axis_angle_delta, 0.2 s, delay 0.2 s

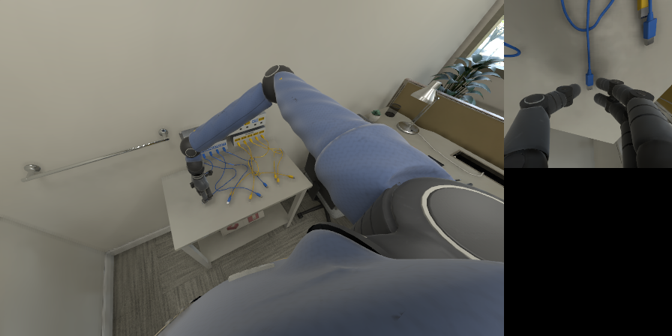R 684 -5 65, -4 10 -99, -95 -32 0, 24, tips 0 -24 177, 15 23 178, -15 22 178. Base. Head -27 51. Camera 127 -39 923, 56 -28 -78, -45 -89 0

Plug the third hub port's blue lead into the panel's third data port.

position: -0.8 -0.4 -1.5; rotation: 0.23 -0.89 0.38 14.5; gripper: 1.3; thumb: 0.0 0.5 -0.1; index: 0.0 -0.6 0.0; middle: 0.0 -0.5 0.0
base: 0.0 0.0 0.0
